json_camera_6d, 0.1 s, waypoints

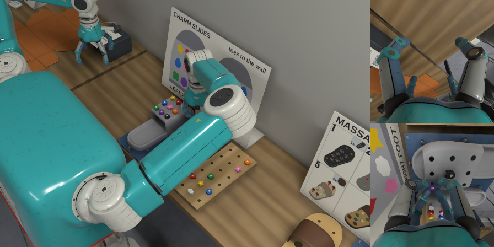R 39 -22 1371, 0 69 73, -100 -3 4, 13, tips 0 -13 123, 13 0 123, 0 14 123, -14 0 123. L -303 -233 1485, 0 69 73, 67 54 -51, 109, tips 0 61 123, 61 0 123, 0 -61 123, -61 0 123. Base. Camera 1075, -1 -69 -73
{"right": {"position": [0.039, -0.022, 1.371], "rotation": [-0.048, 0.726, -0.686, -0.999, -0.032, 0.036], "gripper": 0.013, "thumb": [0.000, -0.013, 0.123], "index": [0.013, 0.000, 0.123], "middle": [0.000, 0.014, 0.123], "ring": [-0.014, 0.000, 0.123]}, "left": {"position": [-0.303, -0.233, 1.485], "rotation": [0.746, -0.485, 0.456, 0.666, 0.540, -0.514], "gripper": 0.109, "thumb": [0.000, 0.061, 0.123], "index": [0.061, 0.000, 0.123], "middle": [0.000, -0.061, 0.123], "ring": [-0.061, 0.000, 0.123]}, "base": [0.000, 0.000, 0.000]}

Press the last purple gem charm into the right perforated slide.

{"right": {"position": [0.039, -0.021, 1.371], "rotation": [-0.057, 0.725, -0.686, -0.998, -0.039, 0.042], "gripper": 0.000, "thumb": [0.000, -0.007, 0.120], "index": [0.003, 0.000, 0.118], "middle": [0.000, 0.004, 0.118], "ring": [-0.004, 0.000, 0.118]}, "left": {"position": [-0.303, -0.233, 1.485], "rotation": [0.752, -0.480, 0.451, 0.659, 0.546, -0.517], "gripper": 0.108, "thumb": [0.000, 0.062, 0.123], "index": [0.061, 0.000, 0.123], "middle": [0.000, -0.061, 0.123], "ring": [-0.061, 0.000, 0.123]}, "base": [0.000, 0.000, -0.001]}
